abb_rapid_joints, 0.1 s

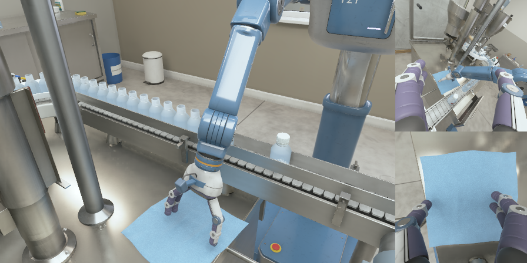R joints 94 -7 51 -16 -25 117, 728 -174 331, 32 -8 -94, -12 -99 5, 112, tips 0 -66 145, 12 64 147, -12 63 147. L joints 167 13 126 99 -47 -27, 563 81 785, 57 -77 -29, -65 -64 41, 126, tips 0 75 145, 12 -74 147, -12 -74 147. Torso joints 845. Camera 1087 101 849, -70 -49 -52, -56 83 -2
T_ROB_R: MoveAbsJ [94.4,-7.4,50.7,-16.1,-25.2,117.3], vmax, fine, tool0;
T_ROB_R: g_MoveTo 112.2;
T_ROB_R: Set_thumb [0.0,-65.7,145.4];
T_ROB_R: Set_index [11.5,63.6,147.0];
T_ROB_R: Set_middle [-11.5,63.4,146.7];
T_ROB_L: MoveAbsJ [166.9,12.5,125.8,99.4,-46.6,-27.2], vmax, fine, tool0;
T_ROB_L: g_MoveTo 126.1;
T_ROB_L: Set_thumb [0.0,75.1,145.5];
T_ROB_L: Set_index [11.5,-74.1,146.5];
T_ROB_L: Set_middle [-11.5,-74.1,146.5];
Set_torso [845.0];

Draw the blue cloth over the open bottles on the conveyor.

T_ROB_R: MoveAbsJ [94.2,-7.6,51.4,-18.4,-23.1,119.7], vmax, fine, tool0;
T_ROB_R: g_MoveTo 111.9;
T_ROB_R: Set_thumb [0.0,-64.5,145.5];
T_ROB_R: Set_index [11.5,64.0,147.0];
T_ROB_R: Set_middle [-11.5,63.5,146.9];
